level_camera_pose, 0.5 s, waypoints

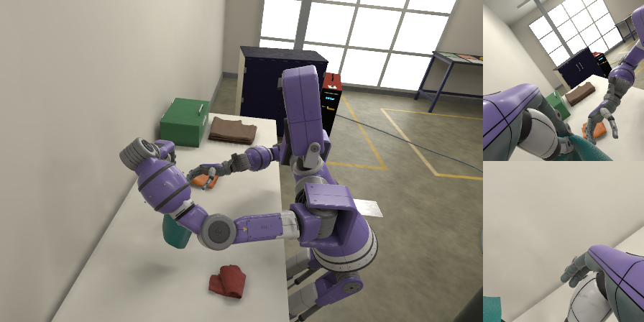R -123 790 1023, -51 34 -79, -84 0 54, 70, tips 15 4 124, 21 89 126, 4 90 125, -12 89 122. L -185 582 838, 9 93 36, -15 37 -92, 0, tips 16 -41 125, 22 -50 126, 5 -49 126, -13 -46 122. Base. Camera 991, 5 54 84, 100 -9 0
R469697506449534421416500554070t500500500i500500500m500500500r500500500 L454646460509593536485537408000t500500500i500500500m500500500r500500500 B500500500

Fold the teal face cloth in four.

Ri500499500 L454646459510592537485538409000t504463480i496524488m500513493r500499500
